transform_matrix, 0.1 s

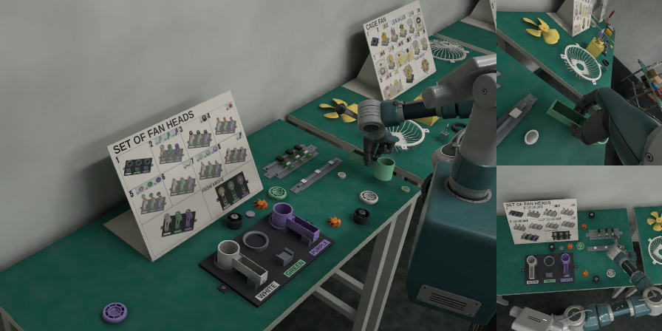R 274 -594 65, 0 0 -100, -30 -95 -1, 19, tips 14 29 124, 24 63 126, 6 63 125, -10 40 59, -21 40 53. Base. Camera 150 927 1035, 26 -78 -57, -93 -36 7
matrix: 0.953 -0.303 0.005 0.274 -0.303 -0.953 0.005 -0.594 0.003 -0.006 -1.000 0.065; gripper: 0.019; thumb: 0.014 0.029 0.124; index: 0.024 0.063 0.126; middle: 0.006 0.063 0.125; ring: -0.010 0.040 0.059; little: -0.021 0.040 0.053
base: 0.000 0.000 0.000

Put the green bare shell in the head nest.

matrix: 0.991 -0.133 0.001 0.290 -0.133 -0.991 -0.002 -0.571 0.001 0.002 -1.000 0.080; gripper: 0.004; thumb: 0.017 0.048 0.118; index: 0.022 0.052 0.122; middle: 0.006 0.055 0.122; ring: -0.010 0.041 0.058; little: -0.021 0.040 0.052
